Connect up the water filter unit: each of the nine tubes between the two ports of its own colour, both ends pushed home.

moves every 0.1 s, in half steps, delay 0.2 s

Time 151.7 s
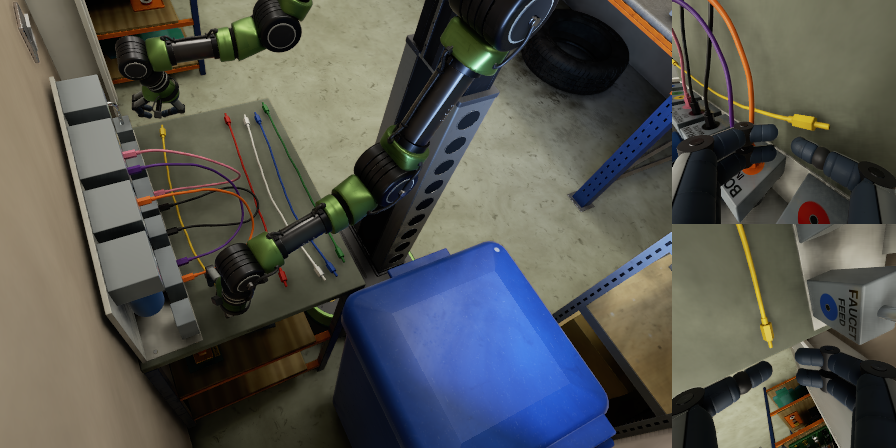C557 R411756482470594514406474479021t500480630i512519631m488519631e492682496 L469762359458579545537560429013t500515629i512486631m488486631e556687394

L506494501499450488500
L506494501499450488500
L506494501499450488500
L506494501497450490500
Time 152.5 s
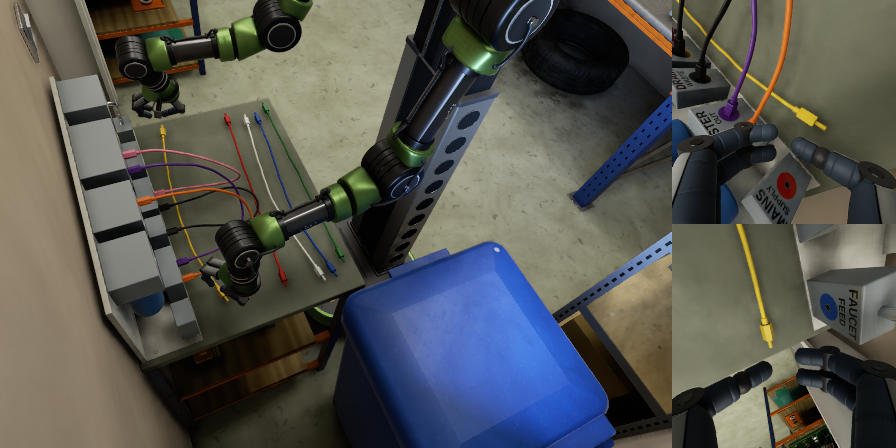C557 R411756482470594514406474479021t500480630i512519631m488519631e492682496 L470759358451585518574552458013t500515629i512486631m488486631e559688398

hold
hold
hold
L503498500500486497500
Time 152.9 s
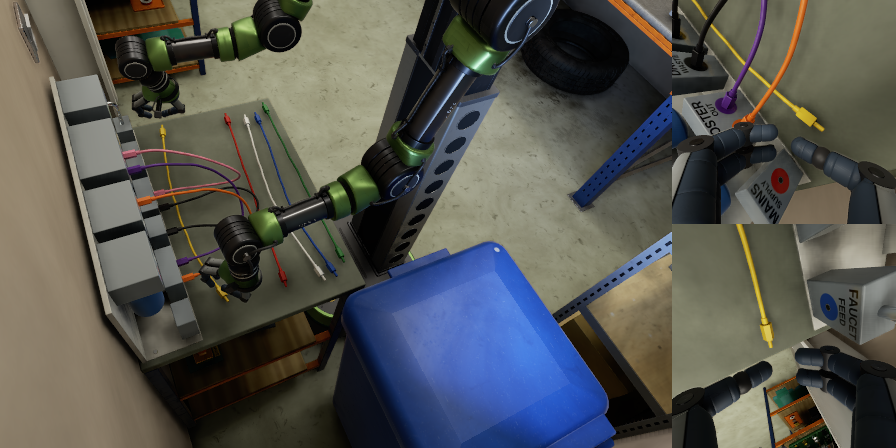C557 R411756482470594514406474479021t500480630i512519631m488519631e492682496 L470758358451586515577551462013t500515629i512486631m488486631e559688398

L503496500499470493500
L504494502498456491500
L504494502497452490500
L504496502497450490500
L504496502499450488500
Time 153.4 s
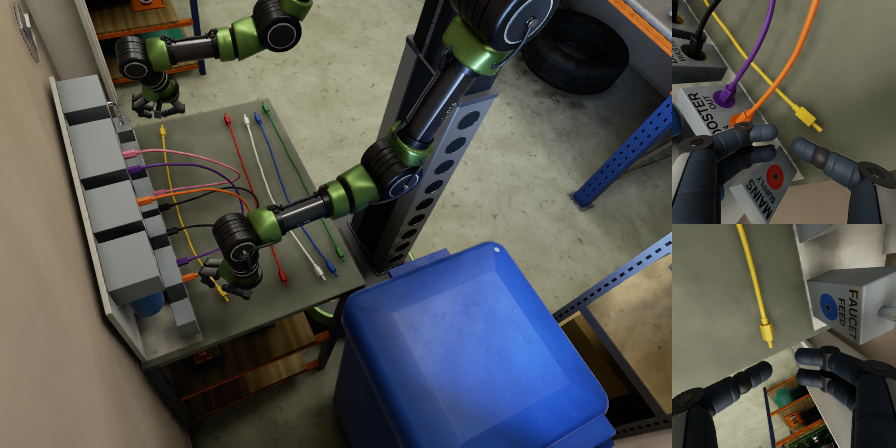C557 R411756482470594514406474479021t500480630i512519631m488519631e492682496 L470758358452587507584548474013t500515629i512486631m488486631e558688399

L504494502499450488500
L504494502497450487500
L503494500496450488500
L503494500497450490500
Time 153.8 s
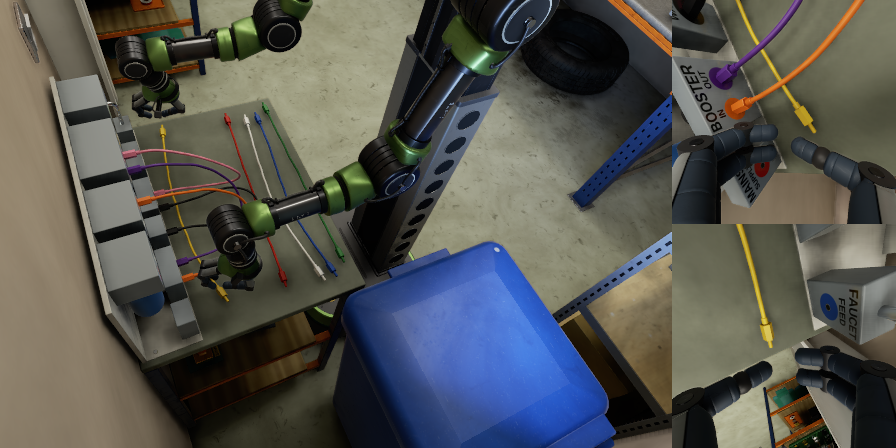C557 R411756482470594514406474479021t500480630i512519631m488519631e492682496 L471758358457590493590543498013t500515629i512486631m488486631e556687399

L503494500499450488500
L504496499499450488500
L503494500499450488500
L503496500497450490500
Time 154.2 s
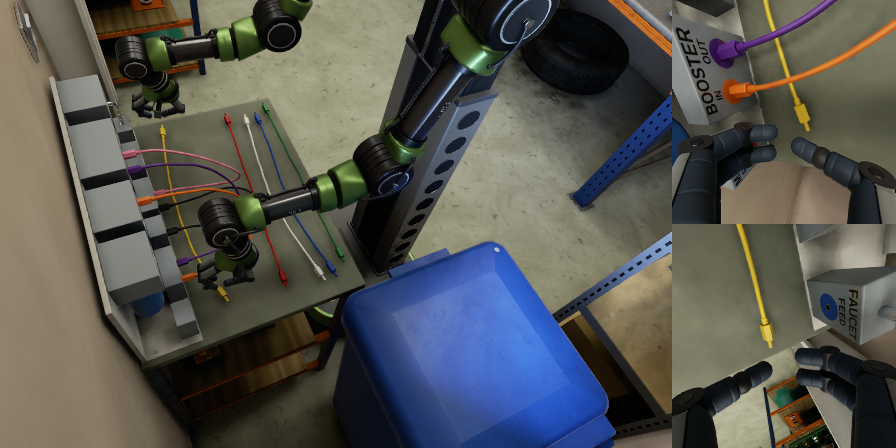C557 R411756482470594514406474479021t500480630i512519631m488519631e492682496 L471757358467593481590537523013t500515629i512486631m488486631e552686398

L503494500499450488500
L503494500497452490500
L504496499498460491500
L503496500499468493500
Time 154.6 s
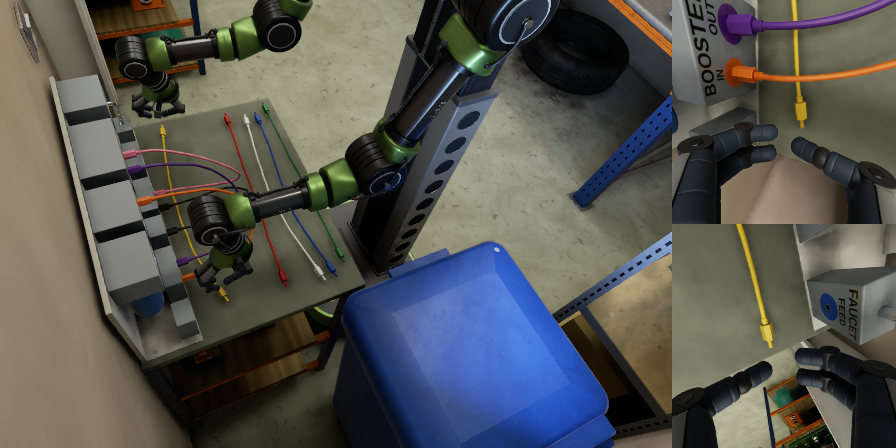C557 R411756482470594514406474479021t500480630i512519631m488519631e492682496 L472756357479594473583532547013t500515629i512486631m488486631e547684397

L503498500499480496500
L503498500
hold
hold
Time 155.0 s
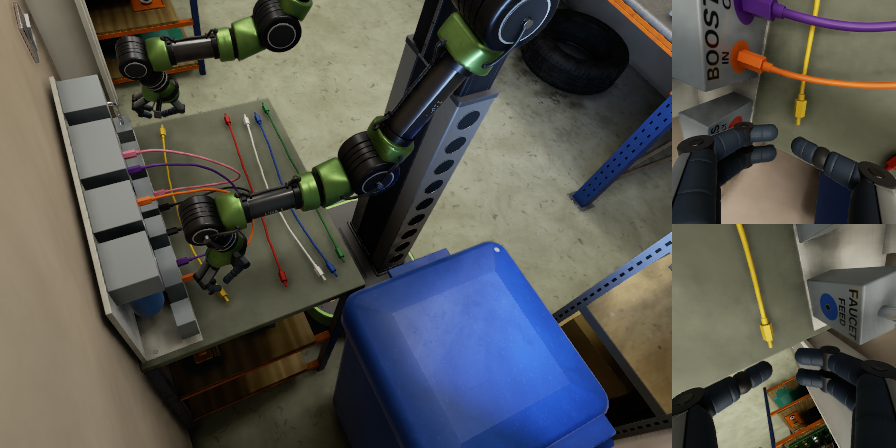C557 R411756482470594514406474479021t500480630i512519631m488519631e492682496 L472756357488594469575529560013t500515629i512486631m488486631e545683396

hold
R503510498502498496500 L500510503502504496500t500505500i500495500m500495500
R505526493503494490500 L497524505504508489500
R507546489505488483500 L492544509508514481500i500496500
R507560487508484478500 L488558514509518475500
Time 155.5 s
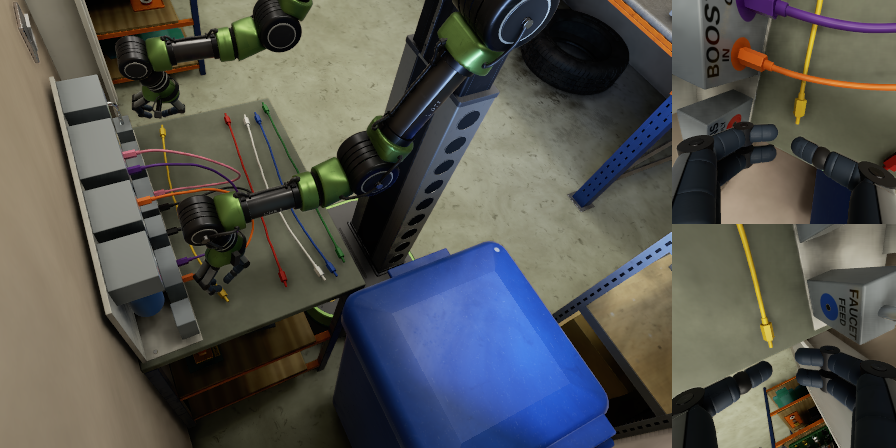C557 R411757482471595515406475479021t500480630i512519631m488519631e491681496 L472757357489595469575528560017t500518629i512484631m488484631e543683395

R509566485508484478500 L487564516510518474500
R509564488507486479500 L490564516510516477500
R508554491504490486500 L496554511508512484500
R508540497 L503542508
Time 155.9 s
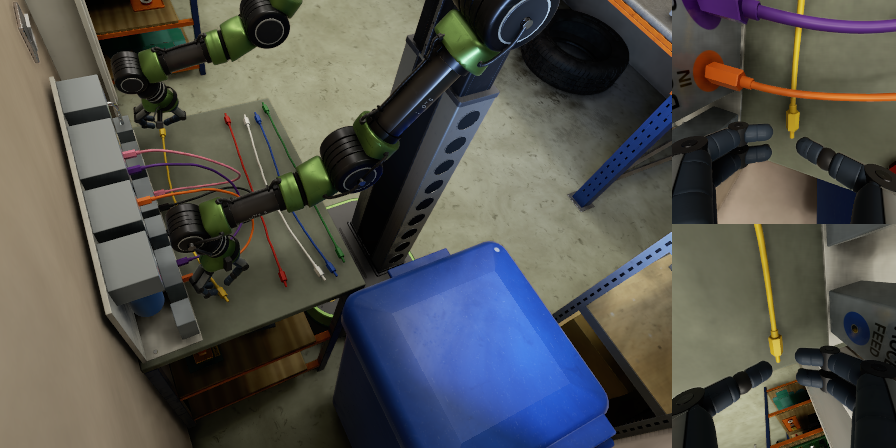C557 R412767480481597517405486471021t500480630i512519631m488519631e480675491 L470766359499597474583515554022t500520629i512481631m488481631e529674391

R507524499 L507524505
L508510504
hold
R506500501
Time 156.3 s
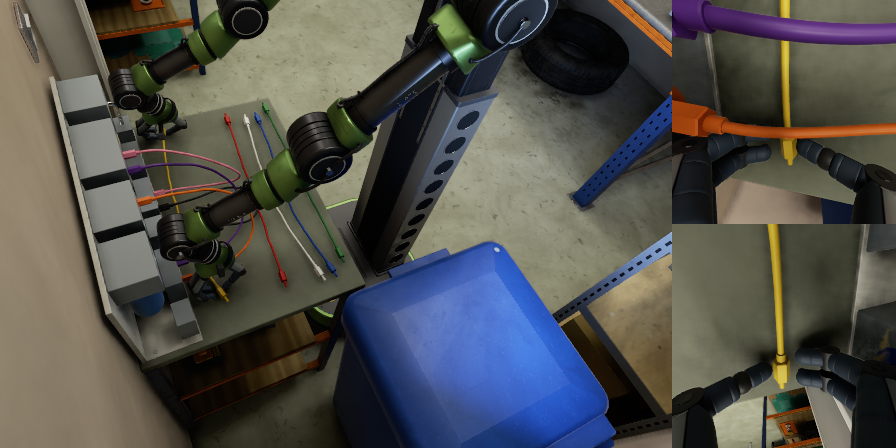C557 R413773479485597518406491467021t500480629i512519631m488519631e472668488 L469773360503597477586509551022t500520629i512481631m488481631e517664387

hold
Lt500501501
Rt500498501
hold
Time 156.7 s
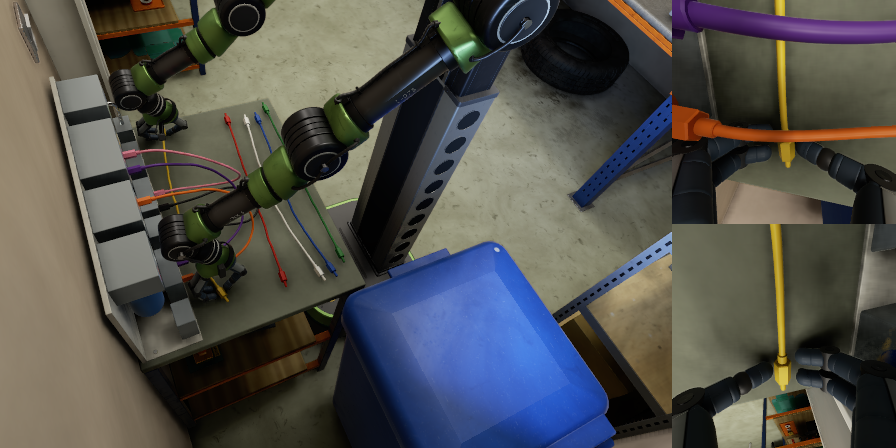C557 R413773479484597518406491467021t500481629i512519631m488519631e471667487 L470773360503597477586509551022t500520629i512481631m488481631e516663387

hold
R508500501t500504501i500495500m500495500 L507500499t500496501i500505500m500505500
L512502499
Rt500504501i500495500m500495500 Lt500496501i500505500m500505500
Rt500504501i500495500m500495500 Lt500496501i500505500m500506500
Rt500504500i500495500m500495500 Lt500496501i500505500m500505500
R503500500500500500500t500500501i500495500m500499500 L506500498t500501501i500501500m500503500
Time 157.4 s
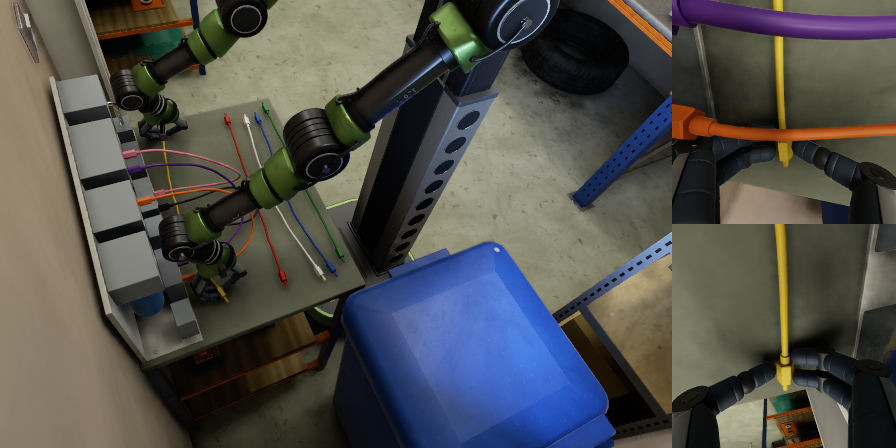C557 R413773479485597518406491467012t500485629i512514631m488514631e472668488 L471774360503597477586509551012t500515629i512486631m488486631e518664387

Rt500508495i500493496m500493496 Lt500498498i500503498m500502498
R503500500t500519487i500486491m500485491 L506500498t500496498i500504498m500504498
R503490500498500501500t500525479i500480486m500479486 L504492499498500501500m500503498
R504478499498498504500t500523481m500480487 L506478501498500504500
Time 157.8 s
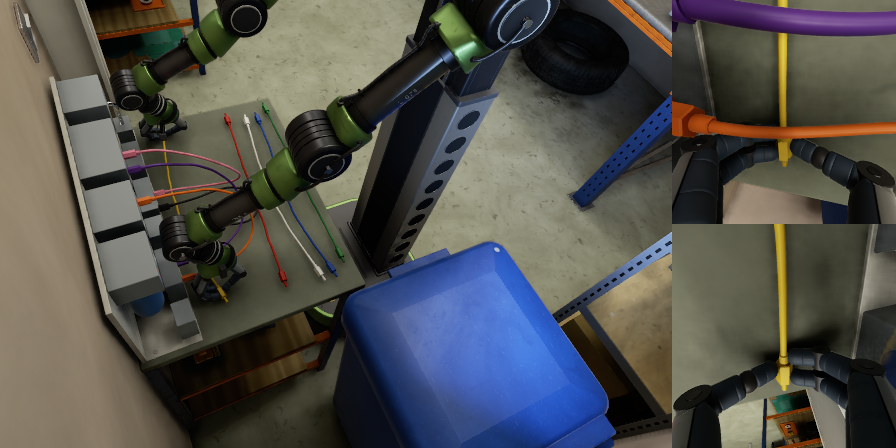C557 R413774479485597518406491467008t500487629i512511631m488512631e472668488 L471774360503597477586509551009t500514629i512487631m488488631e518665388

R506468501498498507500t500520484i500482488m500481487 L505468503497502505500
R508464501498498507500t500515489i500484490m500483489 L508464504495502507500t500495498i500504498m500504498
R507470502t500513492i500486492m500485491 L507472502
L504484502t500494497m500505497
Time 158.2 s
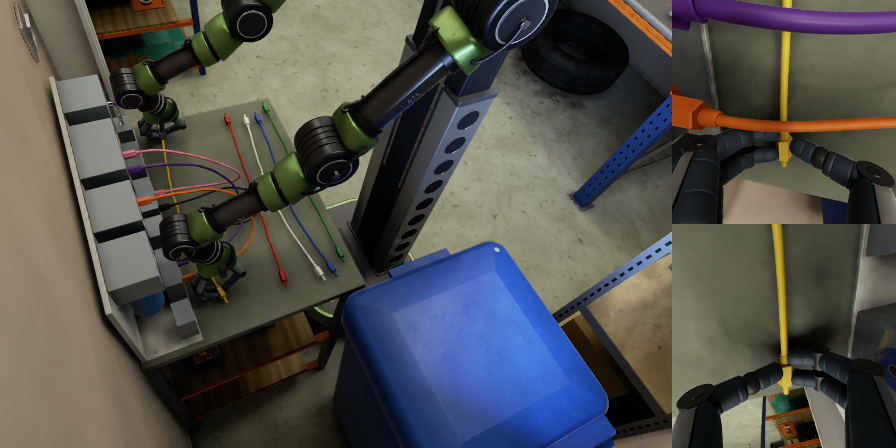C557 R413771479483597516406489466004t500490625i512511630m488513631e480674490 L470771360501597476586511550009t500514629i512488631m488488631e527673391

Ri500486491 Li500505497
Lm500506497
Lt500493496i500506497
hold
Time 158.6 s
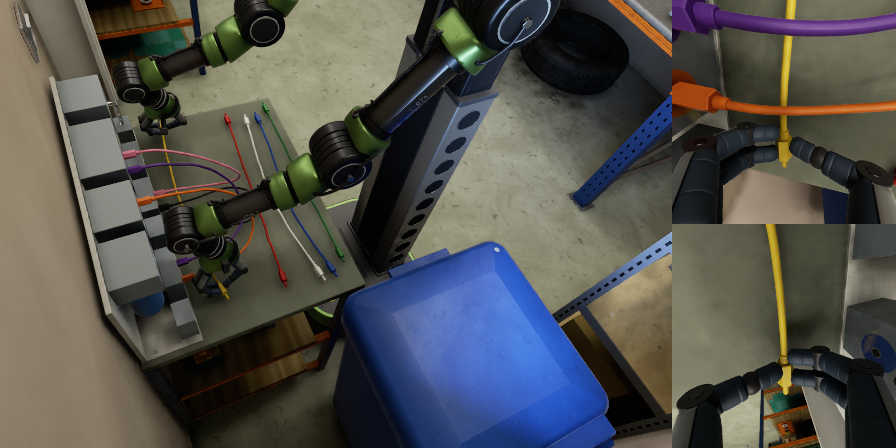C557 R414768479481597516407488466004t500490626i512511631m488512631e482676491 L471768360500597475586513550008t500513629i512488631m488488631e530675392

hold
Lt500492495i500507496m500507496
R510498497498498501500 L512496496502502503500
R524496489493492501500 L524494489505508506500
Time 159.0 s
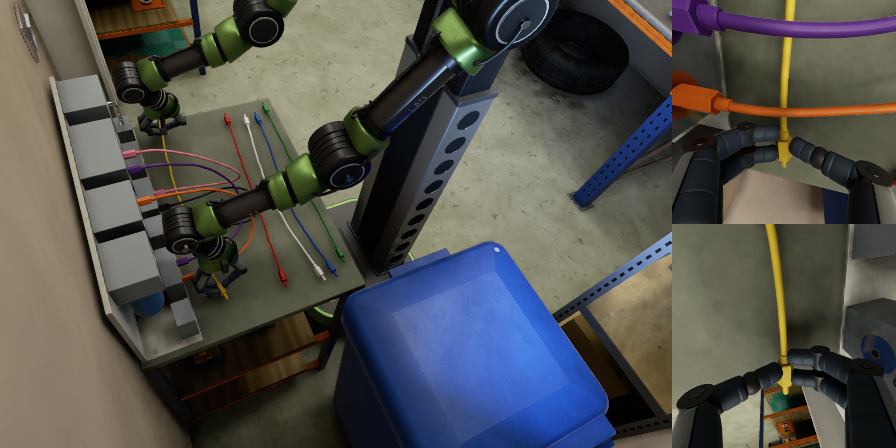C557 R414768479481597516407488466004t500490626i512511631m488512631e482676491 L471768360500597475586513550008t500513629i512488631m488488631e530675392

R545494477486482501500 L545492477510516513500t500491495i500508496m500509496
R569488468477474500500 L568490467515524516500
R596486473476470501500 L596486473515526519500t500490494i500509495m500509495
R619484493477472503500 L619484496512524519500
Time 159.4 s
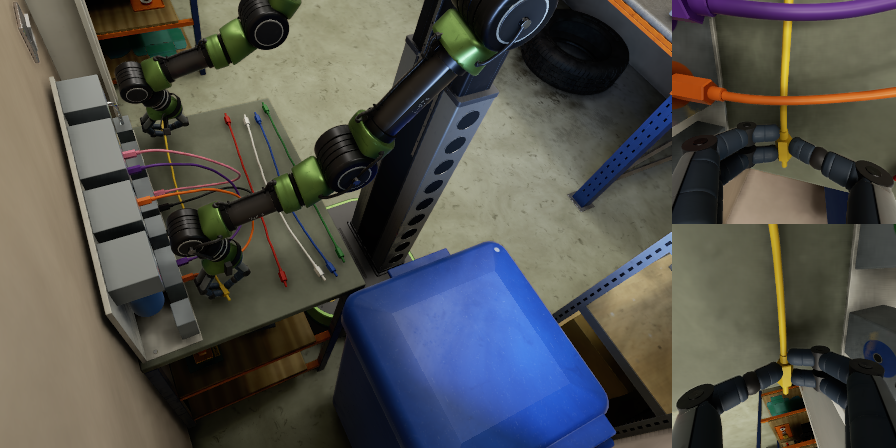C557 R417768477480598511409486462004t500490626i512511631m488512631e490681493 L474768358495597478588515546007t500512628i512488631m488488631e539680393

R634486519481478505500t500516489i500484489m500483489 L634484522508518517500t500489494i500510495m500510494
R642486541485486507500t500518487i500482488m500481488 L640486542506512513500t500489494
R640482552488490507500t500520484i500481486m500479486 L639480556501510512500t500489493i500511494
R637472555491488507500 L633472566499512511500t500488493m500511493
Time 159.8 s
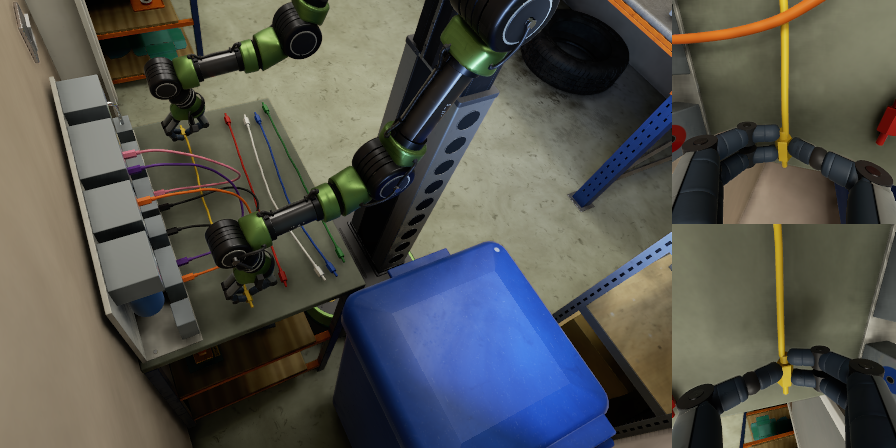C557 R435766475478598496415479451004t500490626i512511631m488512631e514689502 L492766358483598486591521536006t500512627i512488631m488488631e563689401

R620452546491480512500 L612452565494520515500m500512493
R592428529492468516500 L577428559491530517500t500488492i500512493
R565410515495460519500 L545410554486540518500t500487492
R545400505496456521500 L523400548485544520500
